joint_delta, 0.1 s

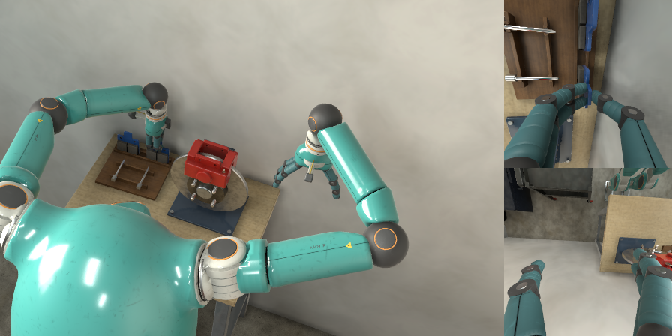R joints 88 100 -55 115 112 -101 -49, 358 -366 351, 0 0 -100, 0 100 0, 126, tips 0 -75 146, 12 74 147, -12 74 147. L joints 89 32 -80 63 -100 73 48, 604 86 93, 17 1 -99, 98 -6 17, 2, tips 0 11 146, 12 -9 147, -12 -8 147. Torso joints 475. Base. Camera -690 -316 1612, 64 5 -76, 21 -97 11

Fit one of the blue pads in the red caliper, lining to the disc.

L500500500500500500500498t500485493i500509495m500511496 B500500500
